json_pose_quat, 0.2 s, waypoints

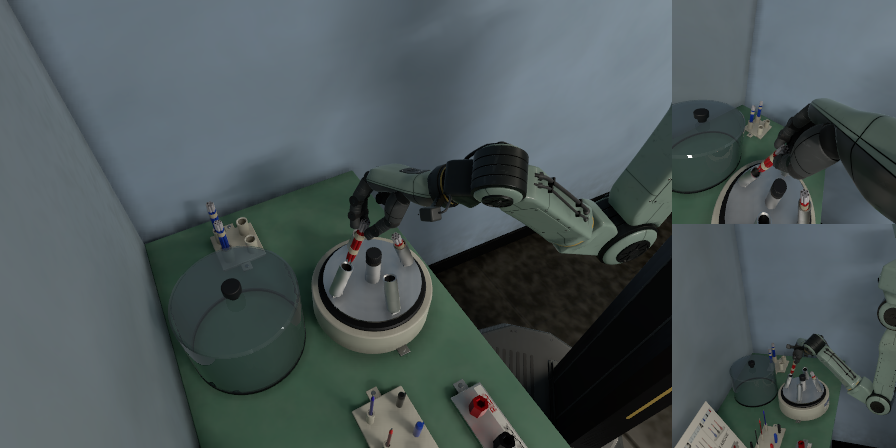R 536 121 1073, 34 16 -93, 76 -62 17, 7, tips 20 44 149, 30 72 150, 8 68 150, -13 52 67. Base. Camera 448 626 1669, 18 -63 -76, -97 -26 -2
{"arm": {"position": [0.536, 0.121, 1.073], "rotation": [0.004, 0.881, 0.433, 0.192], "gripper": 0.007, "thumb": [0.020, 0.044, 0.149], "index": [0.030, 0.072, 0.150], "middle": [0.008, 0.068, 0.150], "ring": [-0.013, 0.052, 0.067]}, "base": [0.000, 0.000, 0.000]}

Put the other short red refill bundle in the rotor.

{"arm": {"position": [0.537, 0.123, 1.063], "rotation": [-0.008, 0.878, 0.434, 0.203], "gripper": 0.000, "thumb": [0.021, 0.061, 0.143], "index": [0.029, 0.062, 0.147], "middle": [0.007, 0.060, 0.146]}}
